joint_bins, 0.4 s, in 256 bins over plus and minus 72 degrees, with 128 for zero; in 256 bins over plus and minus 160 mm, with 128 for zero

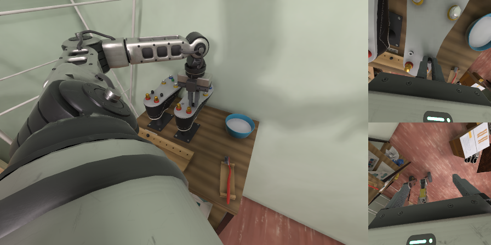R joints -27 136 23 117 -57 63 -140, 378 -272 263, 0 0 -100, 0 -100 0, 110. L joints 41 85 -42 104 -94 89 -127, 367 452 176, 1 0 -100, 60 -80 0, 12. Torso joints 470. Base. Head 58 44. Camera 82 68 527, 38 61 -69, 85 -53 0

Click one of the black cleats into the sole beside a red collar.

128 128 128 128 128 128 128 255 127 128 128 128 128 127 128 0 128 128 128 128 128 128
